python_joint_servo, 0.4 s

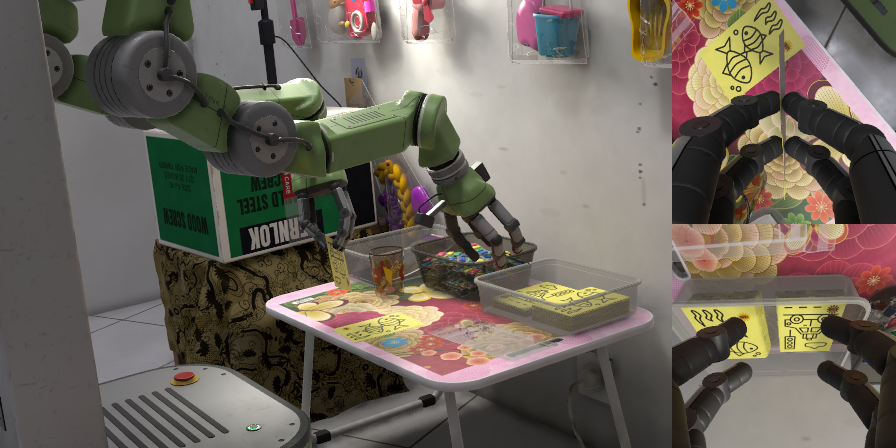R joints -9 -21 64 49 17 -77 -58, 582 -139 419, 47 0 -88, 1 100 0, 50, tips 19 -33 146, 18 33 147, -18 33 146, -18 -33 147. L joints 2 -30 84 33 60 -113 -8, 438 114 422, -8 -39 -92, -74 64 -21, 0, tips 18 6 148, 18 -9 149, -18 -6 148, -18 9 149. Torso joints 333. Camera -392 -1365 822, 48 85 -21, 85 -51 -10
right.servo_j([-0.153, -0.360, 1.115, 0.862, 0.297, -1.341, -1.012])
right.gripper.move(0.050)
right.move_thumb(0.019, -0.033, 0.146)
right.move_index(0.018, 0.033, 0.147)
right.move_middle(-0.018, 0.033, 0.146)
right.move_ring(-0.018, -0.033, 0.147)
left.servo_j([0.040, -0.519, 1.470, 0.569, 1.048, -1.977, -0.146])
left.gripper.move(0.000)
left.move_thumb(0.018, 0.006, 0.148)
left.move_index(0.018, -0.009, 0.149)
left.move_middle(-0.018, -0.006, 0.148)
left.move_ring(-0.018, 0.009, 0.149)
torso.move(0.333)

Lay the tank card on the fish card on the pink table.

right.servo_j([-0.089, -0.294, 1.095, 0.824, 0.331, -1.341, -1.092])
right.move_thumb(0.019, -0.032, 0.146)
right.move_middle(-0.018, 0.032, 0.146)
right.move_ring(-0.018, -0.032, 0.147)
left.servo_j([0.027, -0.479, 1.375, 0.590, 1.173, -1.942, -0.432])
left.move_thumb(0.018, -0.004, 0.144)
left.move_index(0.018, 0.005, 0.143)
left.move_middle(-0.018, 0.006, 0.143)
left.move_ring(-0.018, -0.004, 0.143)
